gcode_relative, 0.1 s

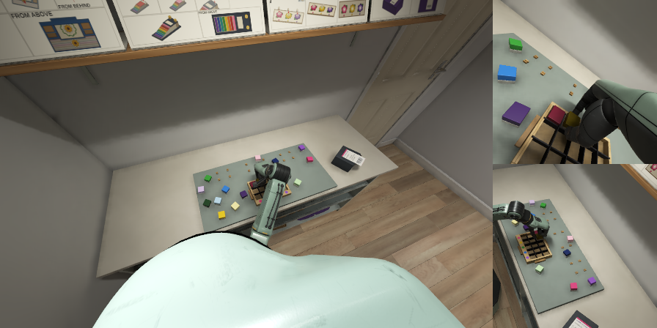R 482 -318 65, -1 0 -100, 99 -16 -1, 14, tips 20 34 149, 20 80 150, 8 54 76, -14 52 67. Base. Camera 96 -35 826, 54 -28 -79, -46 -89 0

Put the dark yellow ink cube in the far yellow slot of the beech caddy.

G91 G1 X0.1 Y-0.1 Z-2.3 A0.0 B0.0 C0.0 S0.0
M100 (thumb) -1.0 -6.4 1.5
M100 (index) -0.9 5.6 1.6
